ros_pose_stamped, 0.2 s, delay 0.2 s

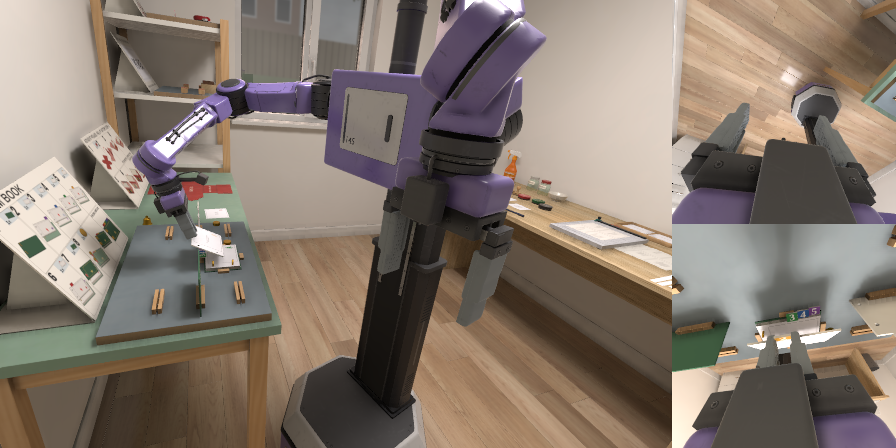R 453 -305 880, -32 10 -94, -30 -95 0, 21. L 426 418 1112, 0 0 -100, 0 -100 0, 94. Base. Camera 704 587 1294, -60 -70 -38, -78 62 10
right_pose: {position: {x: 0.4534, y: -0.3048, z: 0.8796}, orientation: {x: -0.974, y: 0.151, z: 0.169, w: 0.026}}
right_gripper: {position: 0.0207}
left_pose: {position: {x: 0.4255, y: 0.4177, z: 1.1123}, orientation: {x: -1.000, y: 0.000, z: -0.001, w: 0.000}}
left_gripper: {position: 0.0940}
base: {forward: 0.0000, left: 0.0000, turn_left: 0.000}

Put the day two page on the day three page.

right_pose: {position: {x: 0.4345, y: -0.2927, z: 0.8374}, orientation: {x: -0.920, y: 0.143, z: 0.360, w: 0.054}}
right_gripper: {position: 0.0000}
left_pose: {position: {x: 0.4258, y: 0.4180, z: 1.1121}, orientation: {x: -1.000, y: 0.000, z: 0.000, w: 0.000}}
